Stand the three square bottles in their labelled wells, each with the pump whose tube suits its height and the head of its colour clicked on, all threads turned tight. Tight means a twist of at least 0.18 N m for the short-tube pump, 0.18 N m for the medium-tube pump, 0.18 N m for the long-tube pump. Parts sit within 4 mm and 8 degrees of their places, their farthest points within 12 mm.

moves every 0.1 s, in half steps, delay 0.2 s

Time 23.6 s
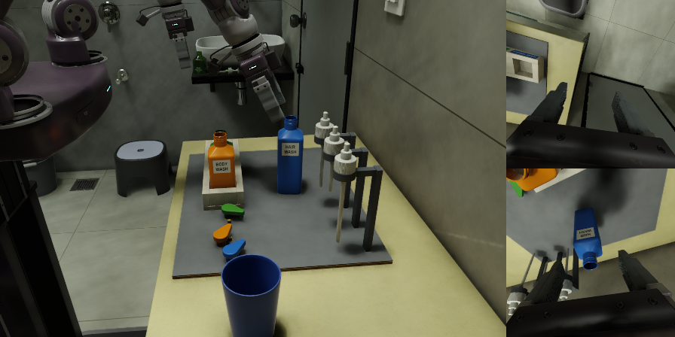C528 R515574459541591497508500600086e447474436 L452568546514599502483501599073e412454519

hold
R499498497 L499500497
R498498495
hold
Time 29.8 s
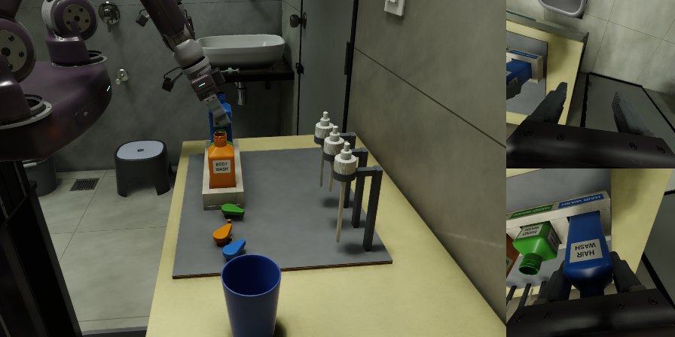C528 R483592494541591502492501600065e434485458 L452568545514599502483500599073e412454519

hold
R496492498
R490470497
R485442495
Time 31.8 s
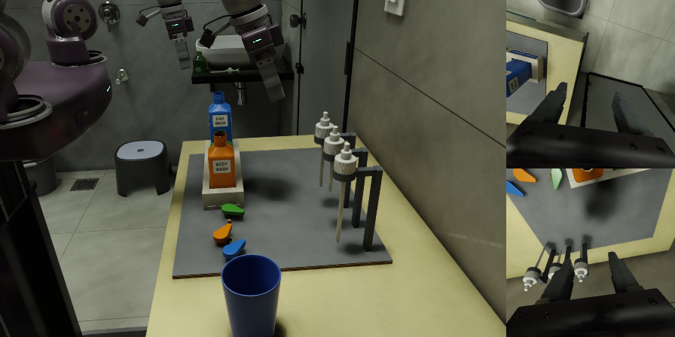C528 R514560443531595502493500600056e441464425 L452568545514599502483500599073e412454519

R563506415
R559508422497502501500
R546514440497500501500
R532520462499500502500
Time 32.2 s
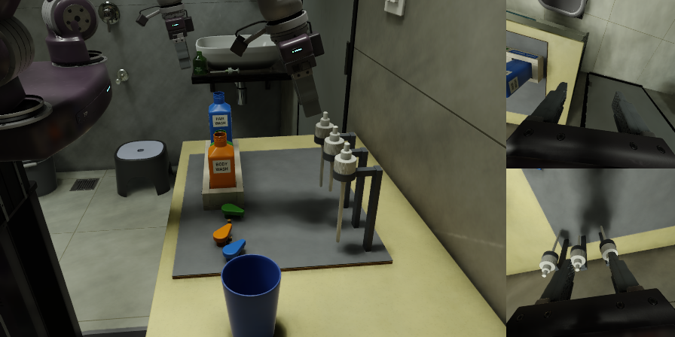C528 R530562423528596502494500600056e454472416 L452568545514599502483500599073e412454519

R513514482
hold
hold
hold
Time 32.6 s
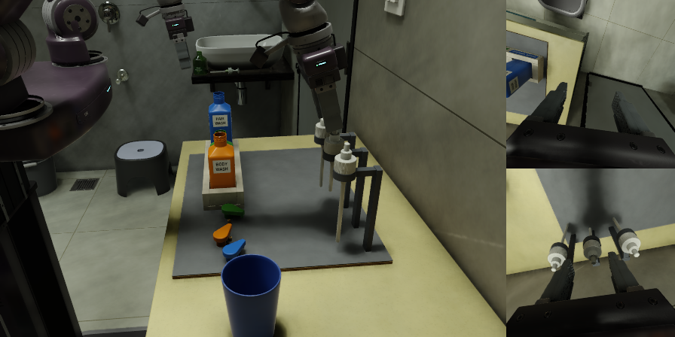C528 R534565418527596501494500600056e458475414 L452568545513599503483500599073e412454519

R505522503
R511544505
R513550504
R513546502
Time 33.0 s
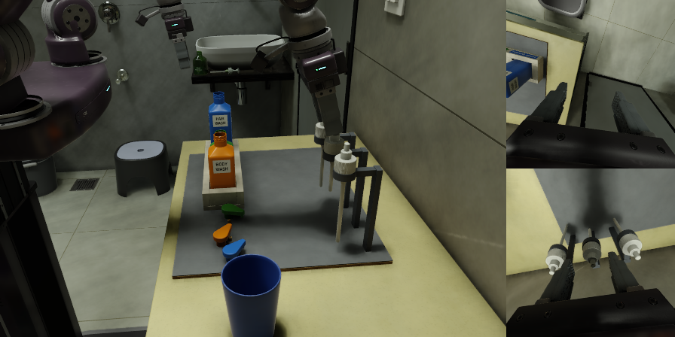C528 R535568419527596501494500600056e459477414 L452568545514599503483500599073e412454519

R506534501
R501518498
R498506499
hold
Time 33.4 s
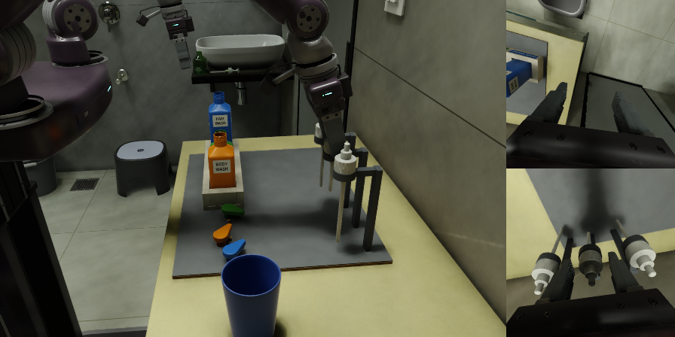C528 R538578419527596501494500600056e464483415 L452568545513599503483500599073e412454519

hold
hold
R498498499500500500468 L498498499
hold
hold
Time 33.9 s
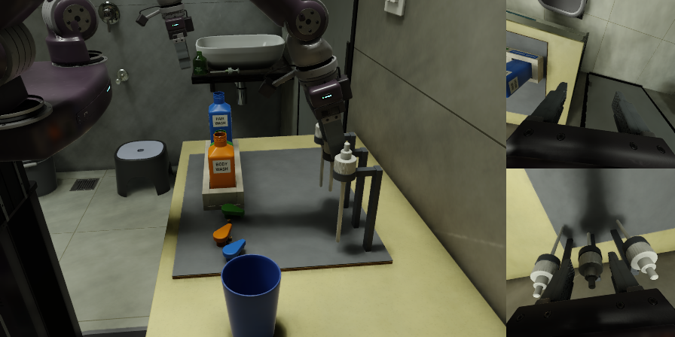C528 R538578419527596501494500600056e464484415 L452568545513599503483500599073e412454519

hold
R498482499
R498452499
R496424498
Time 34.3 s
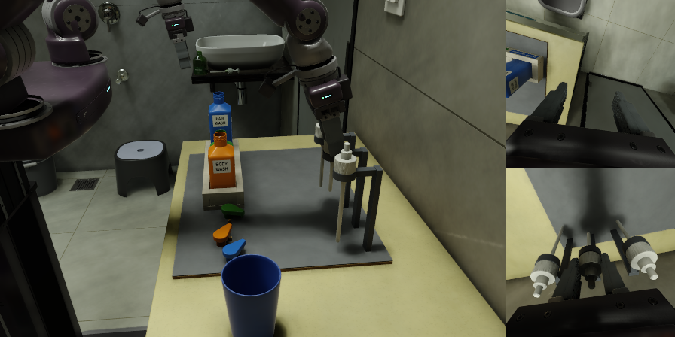C528 R538578419527596501494500600034e464484415 L452568545513599503483500599073e412454519

R496408498
R491414505
R482434514502498501500
R465456532502492501500
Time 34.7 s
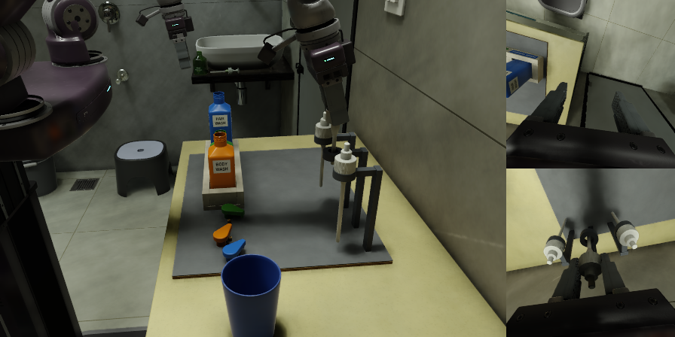C528 R538561419527596501494500600034e460477414 L452568545513599503483500599073e412454519

R443472555500484500500
R424484570500478500500
R416490578500476500500
R416498578499476502500
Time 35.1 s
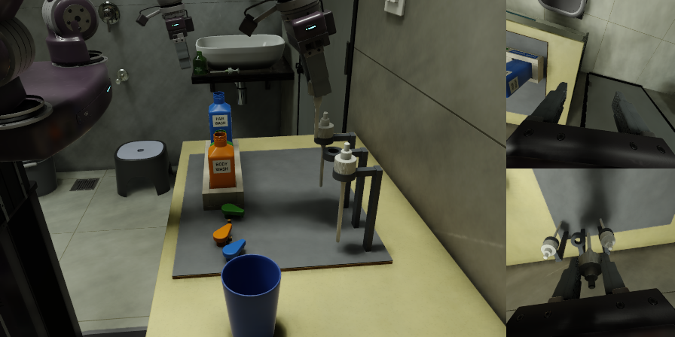C528 R529553428528596504485500599034e452469417 L452568545513599503483500599073e412454519

R416502578501476503500
R419502577502476501500
R419504577502476501500
R416506578501476503500
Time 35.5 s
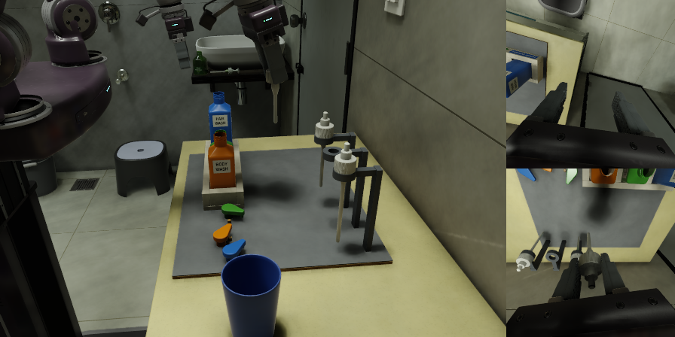C528 R508552447527596509466501594034e437461423 L452568545513599503483500599073e412454519

R415510577501476503500
R418520574502476501500
R424534570502476501500e486496529 Le498500499
R440540556502480501500
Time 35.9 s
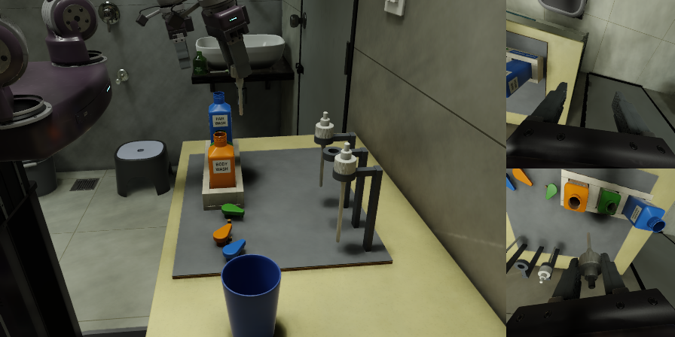C528 R490555464524596513449501586034e428459427 L452568545513599503483500599073e412454519

R464544534502486501500
R482534514502492501500
R492516503
hold
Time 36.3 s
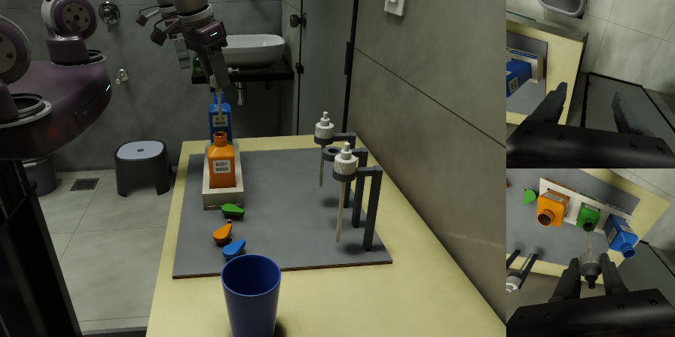C528 R482564473522596516440501580034e429460432 L452568545514599502483500599073e412454519

hold
R499498497
R501508498
R502528496
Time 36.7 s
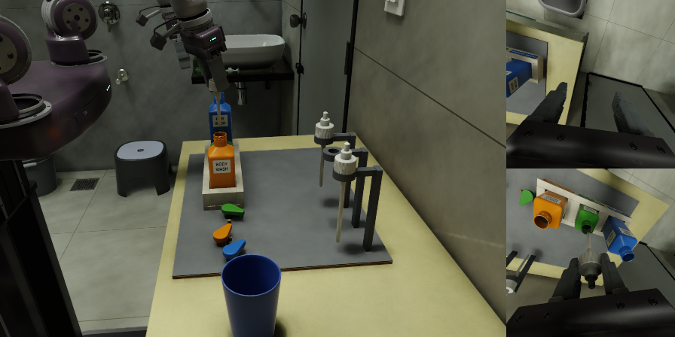C528 R481564473522596516440500580034e429460433 L452568545514599502483500599073e412454519

R500546496499500502500
R500560496496500505500
R500562496495500506500
R499552497495500506500
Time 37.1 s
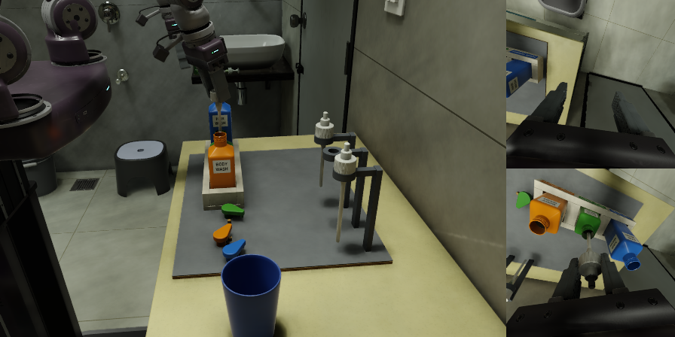C528 R482574472520597515440500580034e435465436 L452568545514599503483500599073e412454519

R500546500494500508500
R500548500493500510500
R500540500494500508500
R498526499
